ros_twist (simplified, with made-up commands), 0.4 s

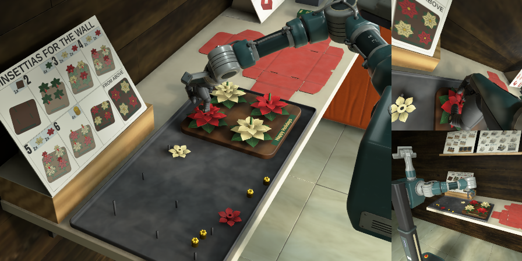R 625 -310 100, 1 -1 -100, 86 -51 1, 14, tips 17 26 107, 17 68 108, 7 43 74, -10 40 66, -22 39 60. Base. Camera 32 806 955, 38 -71 -60, -88 -47 -1

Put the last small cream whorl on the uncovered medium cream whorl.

twist: {linear: {x: 0.005, y: 0.205, z: -0.085}, angular: {x: 0.00, y: 0.00, z: -0.05}}
gripper: {position: 0.014}
thumb: {thumb_x: 0.000, thumb_y: 0.000, thumb_z: 0.000}
index: {index_x: 0.000, index_y: 0.000, index_z: 0.000}
middle: {middle_x: 0.000, middle_y: 0.000, middle_z: 0.000}
ring: {ring_x: 0.000, ring_y: 0.000, ring_z: 0.000}
little: {little_x: 0.000, little_y: 0.000, little_z: 0.000}
cmd_vel: {linear: {x: 0.000, y: 0.000}, angular: {z: 0.000}}
